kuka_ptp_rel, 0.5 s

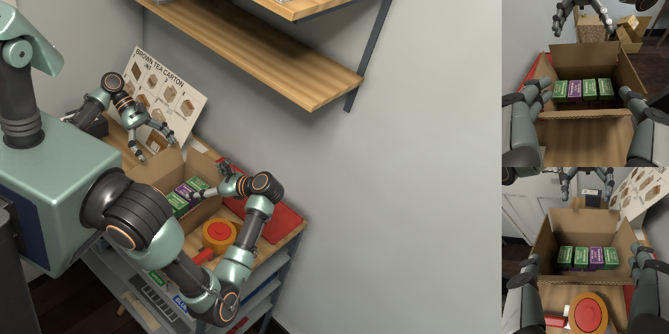R joints 11 27 106 84 -88 26, 488 -162 233, 16 84 -52, 99 -14 7, 126, tips 0 -75 145, 12 74 146, -12 74 147. L joints 30 0 83 64 -110 9, 525 37 233, -16 -84 -51, -97 23 -9, 100, tips 0 59 146, 12 -58 147, -12 -58 147. Torso joints 832. Base. Camera -374 -582 1178, 71 24 -67, 45 -88 16

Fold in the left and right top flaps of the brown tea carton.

R: PTP_REL {A1 -12.45, A2 -7.56, A3 18.66, A4 -16.30, A5 8.06, A6 7.63}
L: PTP_REL {A1 9.55, A2 -7.37, A3 -17.22, A4 -8.19, A5 4.81, A6 -0.92}
L: GRIP(100.4)
